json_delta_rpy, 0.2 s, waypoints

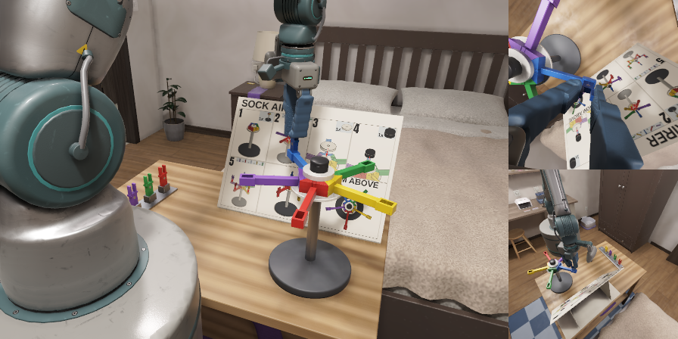R 515 20 260, 1 0 -100, 57 82 1, 21. Camera -121 -410 543, 69 58 -44, 65 -76 1

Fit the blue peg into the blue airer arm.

{"arm": {"position": {"x": 0.4, "y": 0.1, "z": -5.6}, "grip": 0.10}}
